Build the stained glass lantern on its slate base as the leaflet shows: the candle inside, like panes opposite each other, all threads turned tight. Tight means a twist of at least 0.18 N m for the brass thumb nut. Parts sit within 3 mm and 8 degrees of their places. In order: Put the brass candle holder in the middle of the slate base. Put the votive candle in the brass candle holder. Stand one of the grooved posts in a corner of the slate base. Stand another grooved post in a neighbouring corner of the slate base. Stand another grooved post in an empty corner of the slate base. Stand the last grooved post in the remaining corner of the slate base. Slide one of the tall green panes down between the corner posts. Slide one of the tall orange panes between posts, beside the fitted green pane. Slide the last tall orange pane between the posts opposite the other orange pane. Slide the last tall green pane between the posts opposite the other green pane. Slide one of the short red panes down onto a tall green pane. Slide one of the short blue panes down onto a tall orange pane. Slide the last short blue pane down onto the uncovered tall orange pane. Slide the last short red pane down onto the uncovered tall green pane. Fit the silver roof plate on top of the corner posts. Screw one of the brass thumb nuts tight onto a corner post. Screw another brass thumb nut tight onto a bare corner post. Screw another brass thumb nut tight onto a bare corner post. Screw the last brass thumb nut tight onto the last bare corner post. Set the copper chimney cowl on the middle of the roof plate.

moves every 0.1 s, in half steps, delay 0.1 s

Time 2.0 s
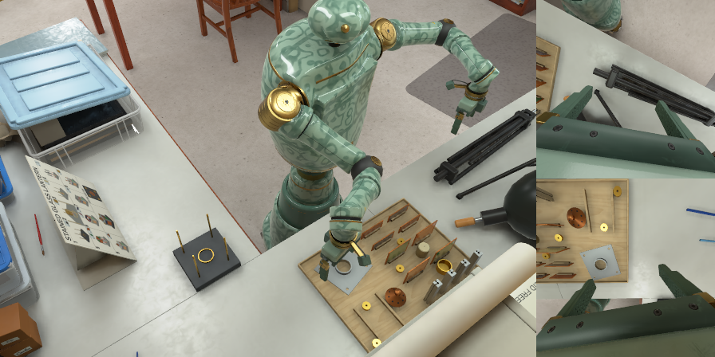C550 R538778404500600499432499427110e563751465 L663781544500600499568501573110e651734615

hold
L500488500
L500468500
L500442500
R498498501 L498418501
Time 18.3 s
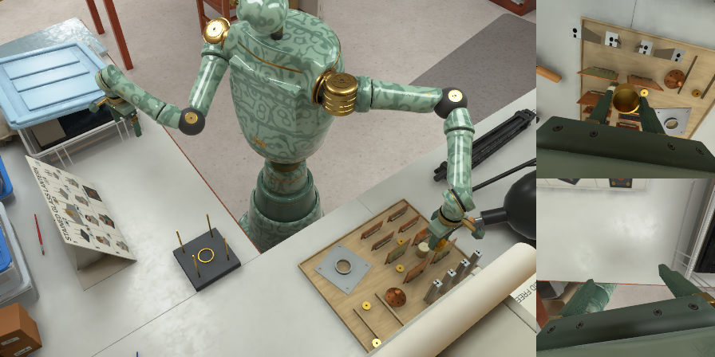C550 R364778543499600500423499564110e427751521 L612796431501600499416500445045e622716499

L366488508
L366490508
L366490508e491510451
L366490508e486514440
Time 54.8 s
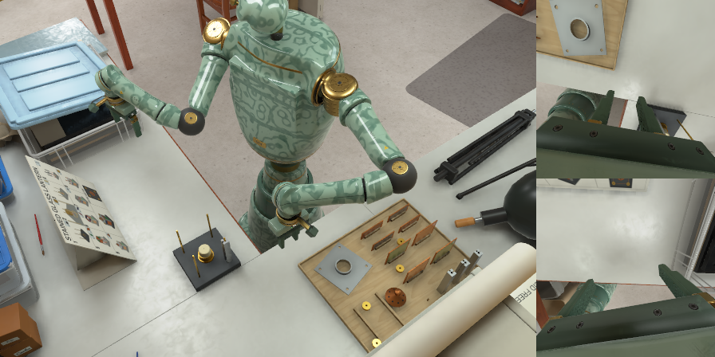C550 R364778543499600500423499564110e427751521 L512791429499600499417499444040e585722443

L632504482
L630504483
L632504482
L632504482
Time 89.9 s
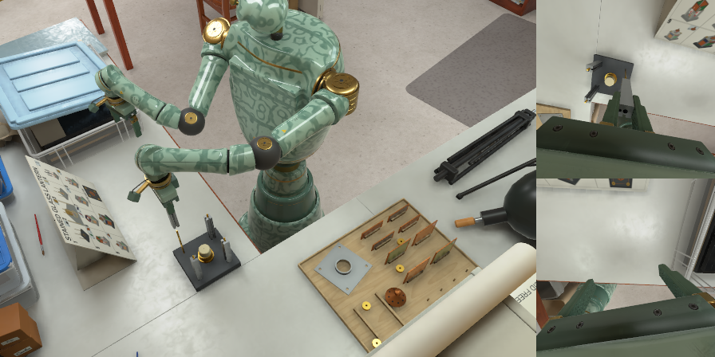C550 R364778543499600500423499564110e427751521 L417767445500600501443499582020e489718454

hold
hold
hold
L498512501
L497524499
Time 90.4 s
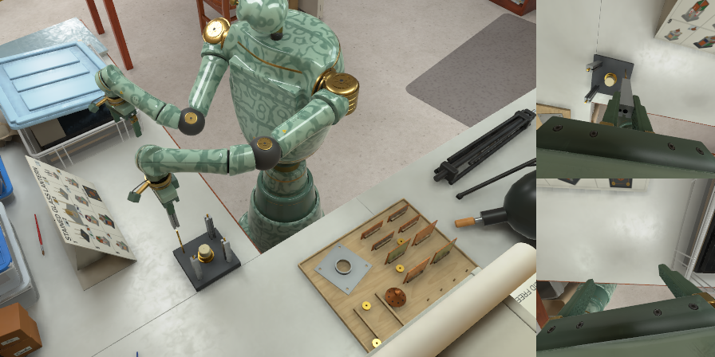C550 R364778543499600500423499564110e427751521 L417768445500600501443499582020e489719454

L497526499
L500522500
L501518502
L501516502
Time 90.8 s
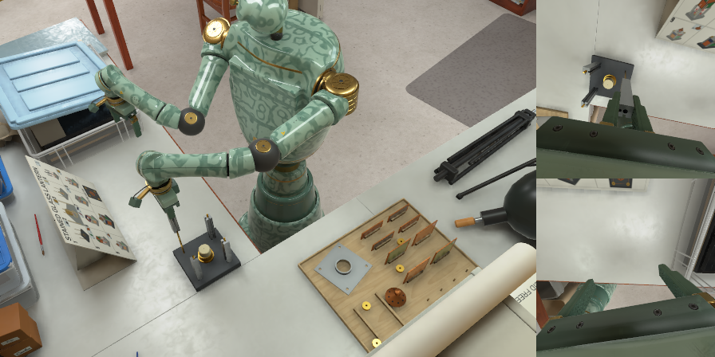C550 R364778543499600500423499564110e427751521 L416774445500600501443499582020e488722455

hold
hold
hold
L502520499
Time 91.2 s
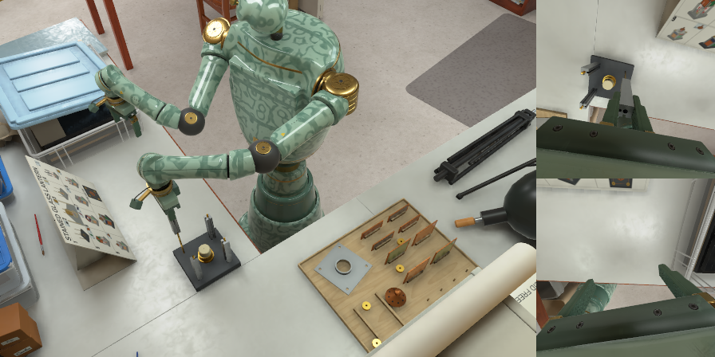C550 R364778543499600500423499564110e427751521 L416775445500600501443499582020e488723455

L500544500
L500570500
L501586502
L500594500
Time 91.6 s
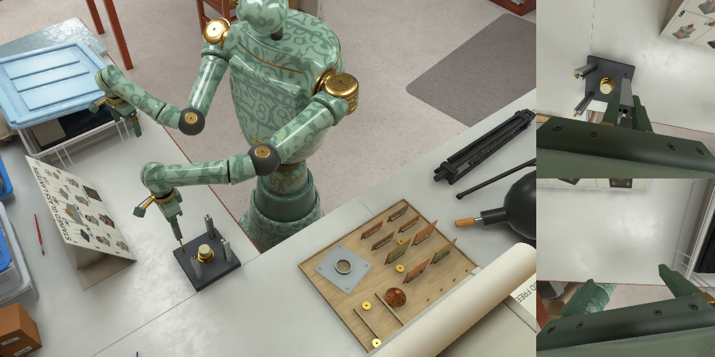C550 R364778543499600500423499564110e427751521 L416789445500600501443499582020e488730457

L500594500
L499576503
L500554500
L500534500
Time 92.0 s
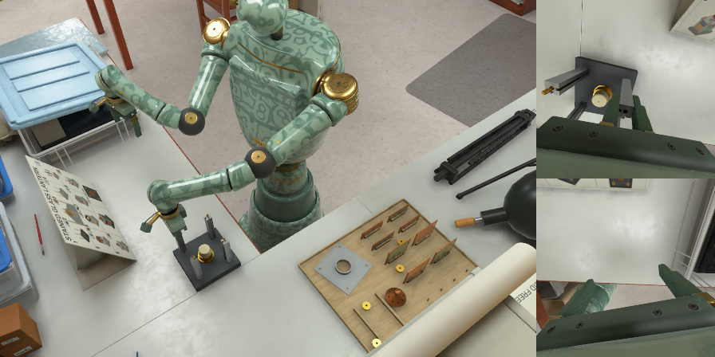C550 R364778543499600500423499564110e427751521 L416806445500600501443499582020e485738463

L500520500
L500510500
hold
L500500500
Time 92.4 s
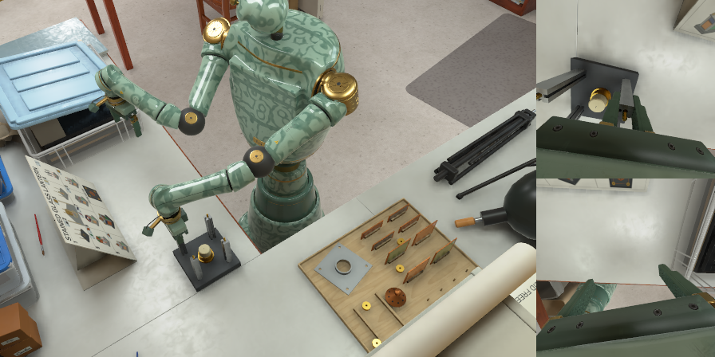C550 R364778543499600500423499564110e427751521 L416809445500600501443499582020e484739465

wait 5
L500500500500500500514
hold
hold
hold
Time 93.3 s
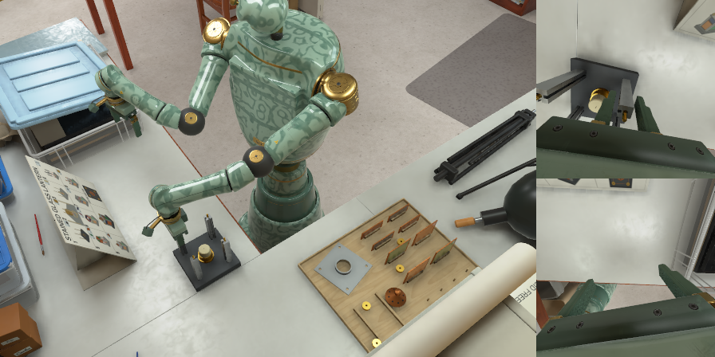C550 R364778543499600500423499564110e427751521 L416809445500600501443499582034e484739465

hold
hold
L500480500
L501462502
L501450502
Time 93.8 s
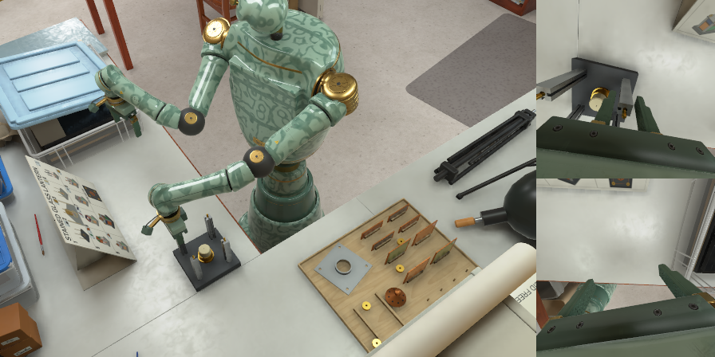C550 R364778543499600500423499564110e427751521 L416805445500600501443499582034e485738463

L506444501
L529436500
L559436499
L599460497
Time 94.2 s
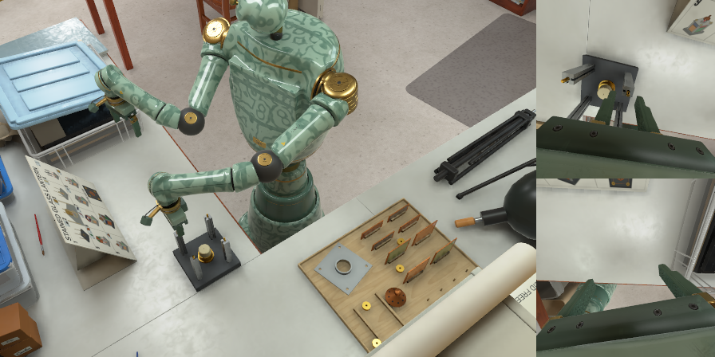C550 R364778543499600500423500564110e427751521 L422792445499600500443500582034e495733451

L626486498
L638504497
L639506499e632518453
L639506499
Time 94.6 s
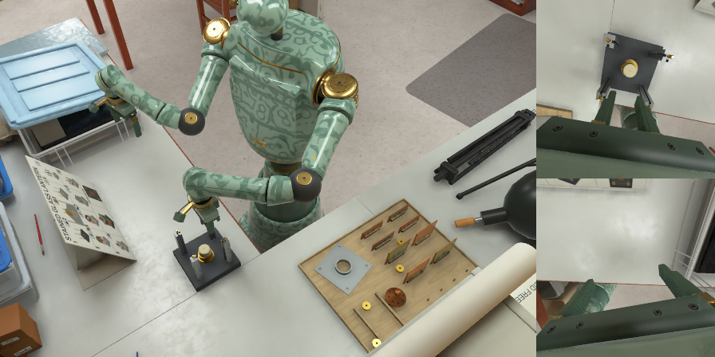C550 R364778543499600500423499564110e427751521 L450791444499600500443500582034e523735437

L638506497
L638506497
L639506499
L639506499
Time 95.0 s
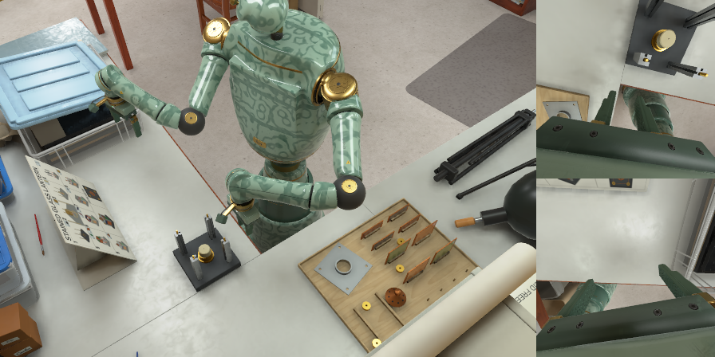C550 R364778543499600500423499564110e427751521 L479792443499600500443500582034e552735434

L638506497502502499500
L638506497
L638506497
L638506497
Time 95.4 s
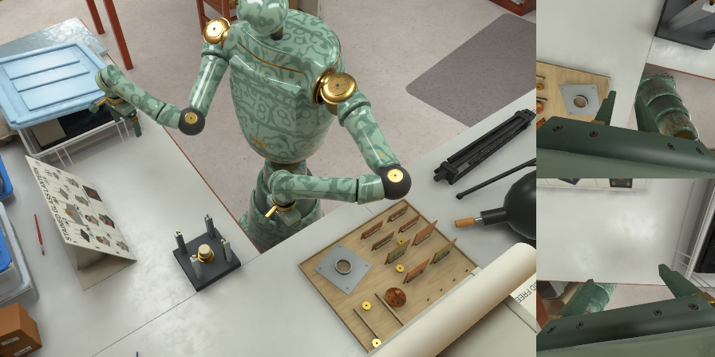C550 R364778543499600500423499564110e427751521 L508793442499600500444500583034e581729441

L638506497
L638506497
L638504497
L636504498
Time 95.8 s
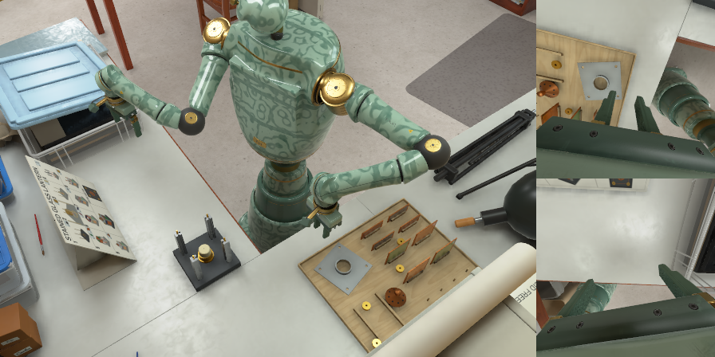C550 R364778543499600500423499564110e427751521 L538795441499600500444500583034e604715458

L636504498
L635504497e546440590
L635504497e535450585
L635504497e524456575
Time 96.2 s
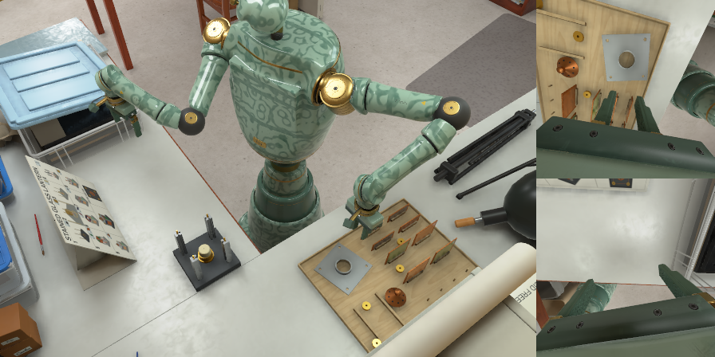C550 R364778543499600500423499564110e427751521 L567796440499600500444500583034e615701477

L633508498e515464562
L610526499e509486535
L581542499e504508507
L545546499
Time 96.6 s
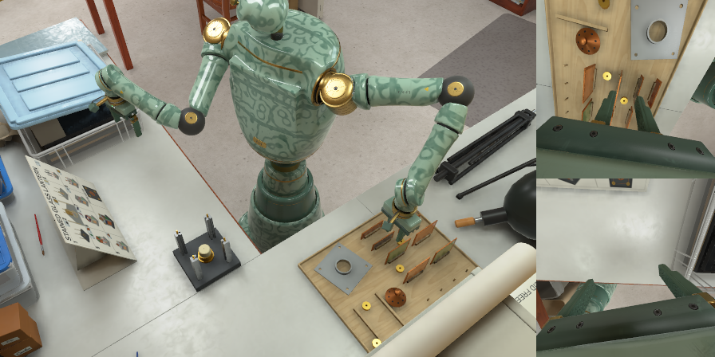C550 R364777543499600500423499564110e427751521 L591801439499600500444499583034e617697486

L517538501
L503524501
L498512501
L500504500
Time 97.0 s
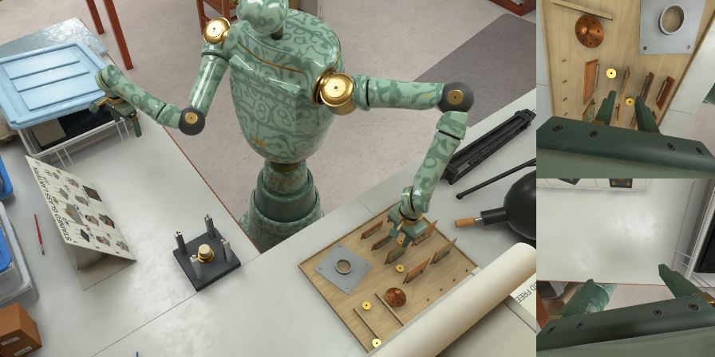C550 R364778543499600500423499564110e427751521 L593807439499600500444500583034e617700483

L500502500
hold
hold
hold
L500514500500500500492
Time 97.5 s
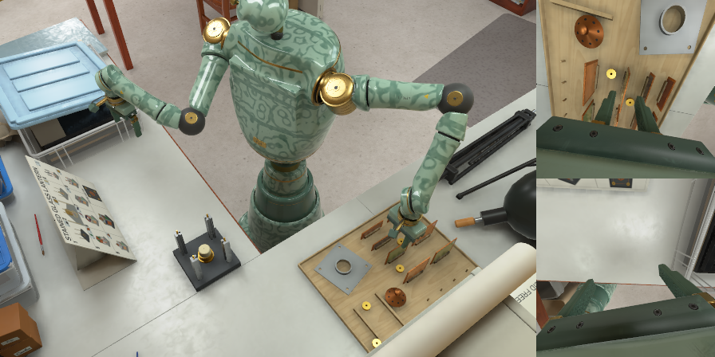C550 R364778543499600500423499564110e427751521 L593808439500600500444500583034e617700483

L500532500
L500548500
L500556500
L500548500
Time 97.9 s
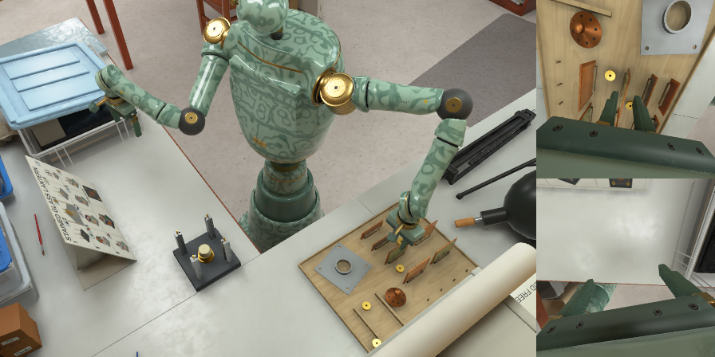C550 R364778543499600500423499564110e427751521 L593816439500600500444500583026e615705477

L501532502
L501514502
L500504500
hold
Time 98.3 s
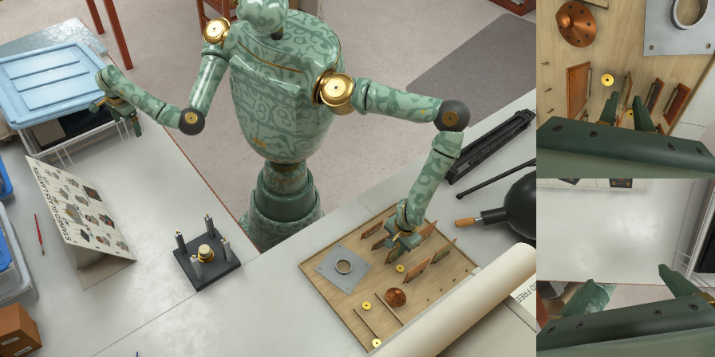C550 R364777543499600500423499564110e427751521 L593822439500600500444500583026e614707474

hold
L500498500500500500474
hold
hold
hold
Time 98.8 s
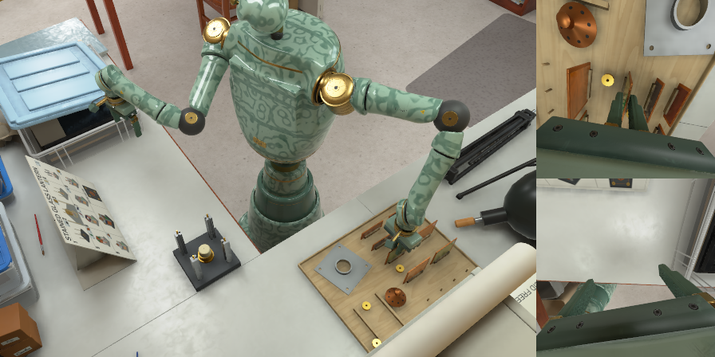C550 R364778543499600500423499564110e427751521 L593822439500600500444500583002e614707474

hold
hold
L501482502
L496464501e511484527
L474450498
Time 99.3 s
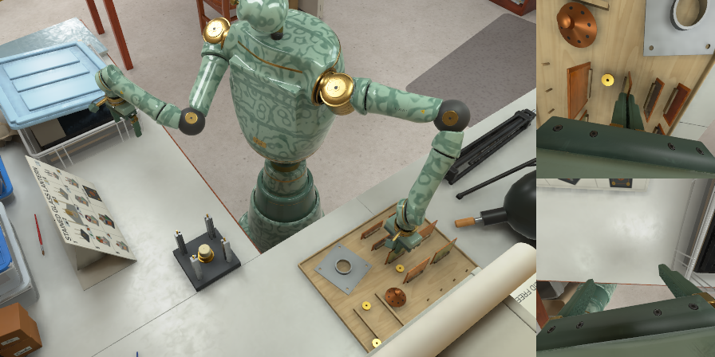C550 R364778543499600500423499564110e427751521 L593819439500600500444500583002e615705477

L446446495
L412454494
L386462492
L375468490
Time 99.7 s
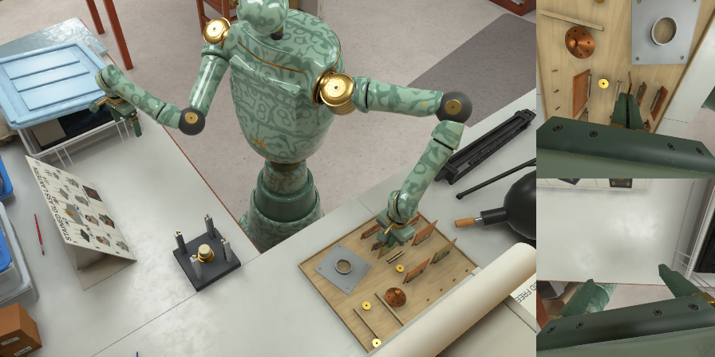C550 R364777543499600500423499564110e427751521 L579809438500600500444500583002e614704475

L374468491
L374468491
L374468491
L374468491
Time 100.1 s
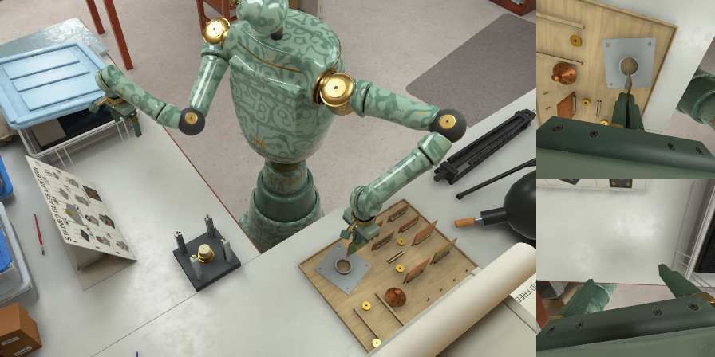C550 R364777543499600500423499564110e427751521 L552802436500600500444500583002e607713462

L374468491
L374466491
L375466490
L375468490e400532432
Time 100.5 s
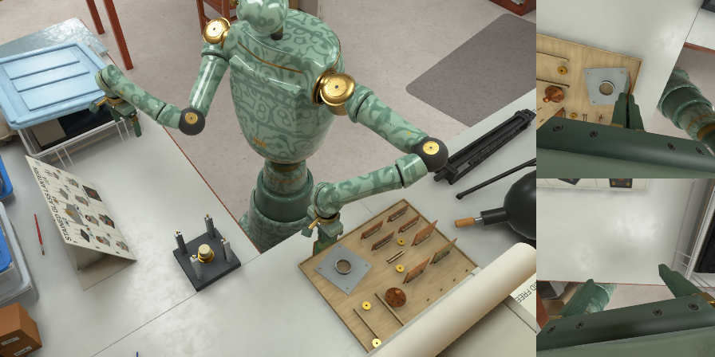C550 R364777543499600500423499564110e427751521 L524795434500600500444500583002e591724446

L374468491
L374466491
L375466492
L374466491
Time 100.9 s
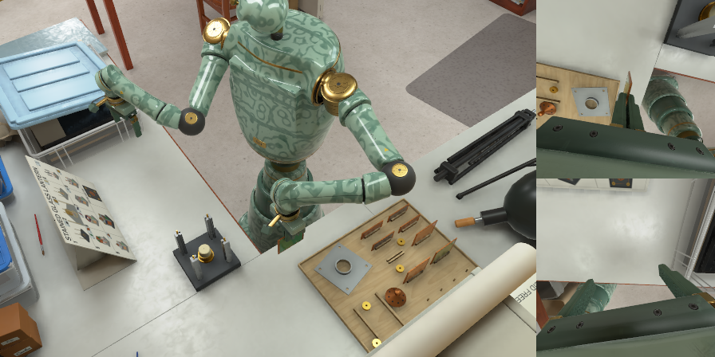C550 R364778543499600500423499564110e427751521 L497788432500600501444499583002e566728435

L375466490
L375466490498500501500
L374466491
L375468490
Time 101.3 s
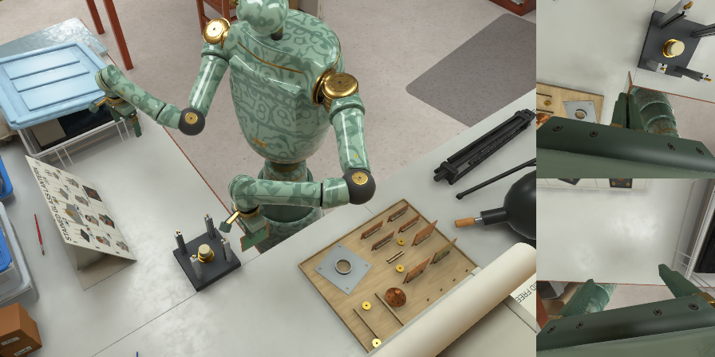C550 R364778543499600500423499564110e427751521 L470781430500600501444499583002e539726432

L380470489
L395478491
L416490493
L452508496
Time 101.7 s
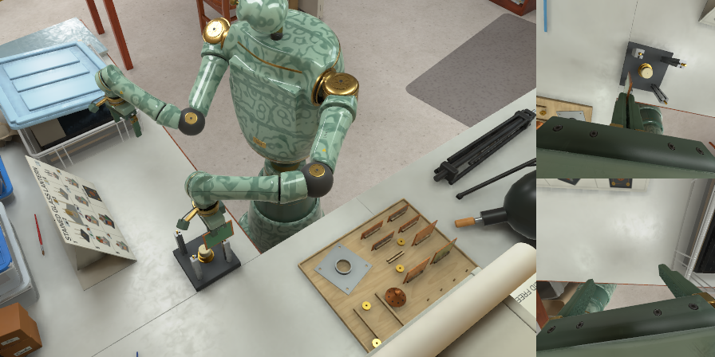C550 R364778543499600500423499564110e427751521 L445775429500600501444499583002e515722437

L482520498
L499520496
L503512498
L502506499
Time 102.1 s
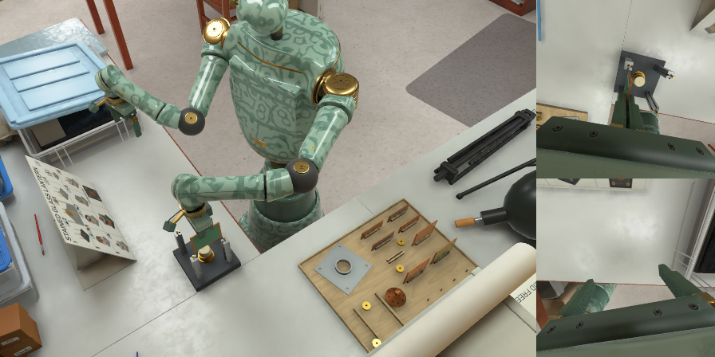C550 R364778543499600500423499564110e427751521 L441778428500600501444499583002e513724438

hold
hold
hold
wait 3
L501510502
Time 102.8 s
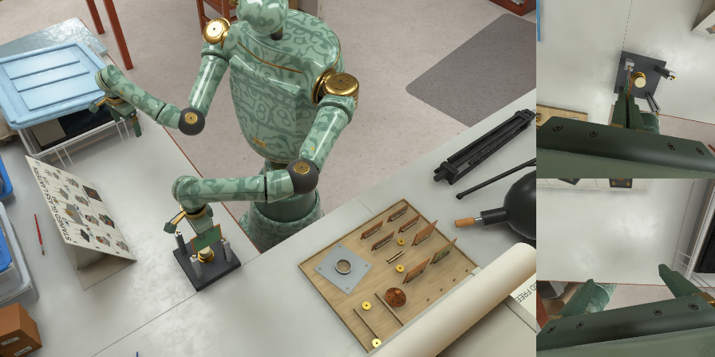C550 R364778543499600500423499564110e427751521 L441779428500600501444499583002e513724438

L501522502
L501524502
L501518502
L501516502
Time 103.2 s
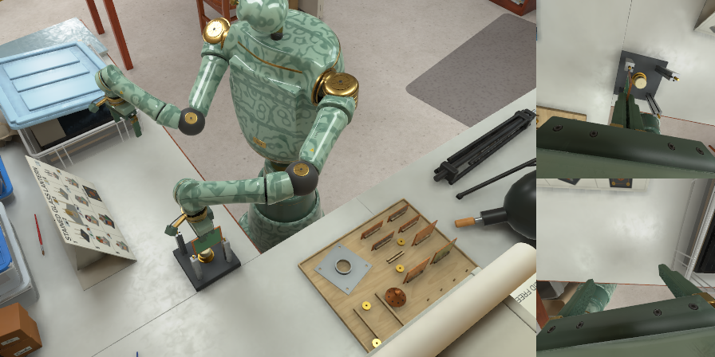C550 R364778543499600500423499564110e427751521 L441783428500600501444499583002e513727438

L501514502
L500508500
hold
hold
